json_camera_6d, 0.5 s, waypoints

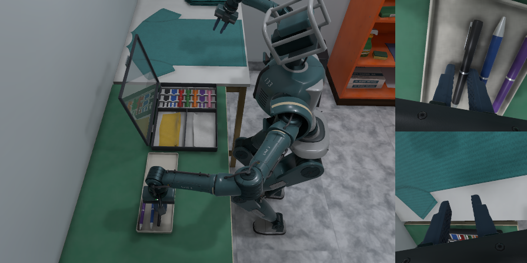R 107 -530 1724, -38 56 73, 92 34 21, 30. L -138 289 1254, -1 66 75, -100 -3 1, 19. Base. Camera 1148, 0 -66 -75
{"right": {"position": [0.107, -0.530, 1.724], "rotation": [0.128, -0.753, 0.646, 0.916, 0.340, 0.214], "gripper": 0.030}, "left": {"position": [-0.138, 0.289, 1.254], "rotation": [-0.023, 0.754, -0.657, -1.000, -0.026, 0.006], "gripper": 0.019}, "base": [0.000, 0.000, 0.000]}

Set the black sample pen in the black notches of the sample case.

{"right": {"position": [0.107, -0.530, 1.724], "rotation": [0.128, -0.752, 0.646, 0.916, 0.340, 0.214], "gripper": 0.030}, "left": {"position": [-0.138, 0.283, 1.247], "rotation": [-0.023, 0.754, -0.657, -1.000, -0.026, 0.006], "gripper": 0.000}, "base": [0.000, 0.000, 0.000]}
